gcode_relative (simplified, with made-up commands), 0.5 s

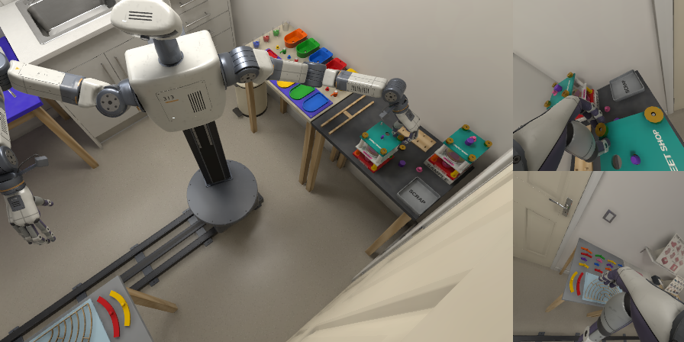R 390 -488 405, 0 0 -100, 100 0 0, 96, tips 15 -12 123, 21 106 124, 4 106 125, -13 107 122, -28 104 102. L 355 783 163, 0 0 -100, -81 -58 0, 28, tips 17 -25 124, 25 -69 126, 5 -67 125, -10 -42 57, -22 -42 51. Base. Camera 891 60 1276, -46 9 -88, 30 95 -6

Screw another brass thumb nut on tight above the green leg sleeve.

T2 G91 G1 X-1.1 Y-1.3 Z0.1 A0.2 B0.1 C54.1 S32.6
T2 M100 (thumb) -0.5 -1.4 0.0
T2 M100 (index) -0.1 2.3 0.2
T2 M100 (middle) 1.0 0.6 -0.1
T2 M100 (ring) 0.1 0.5 4.1
T2 M100 (little) 0.1 -0.3 2.8
